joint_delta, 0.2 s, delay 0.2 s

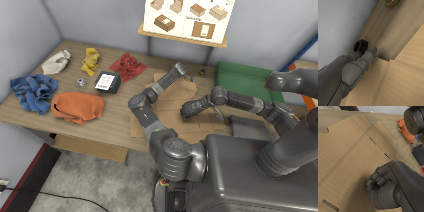R joints 76 13 -80 106 75 -63 -20, 363 121 18, 12 3 -99, -27 96 -1, 0, tips 18 56 115, 21 66 123, 4 55 123, -12 63 122, -28 65 110. L joints 68 31 -58 79 33 -67 20, 674 214 -2, 11 26 -96, -96 29 -3, 0, tips 64 -96 80, 23 -81 105, 5 -84 111, -13 -79 106, -32 -69 91. Torso joints 195. Base. Camera -66 286 734, 56 1 -83, 11 -99 6

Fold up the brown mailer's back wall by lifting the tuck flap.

R510507499515492484527515t497476509i500495501m500507503r500500500l500500500 L497512511501537516472500t500500500i500500500m500500500r500500500l500500500 B500500500
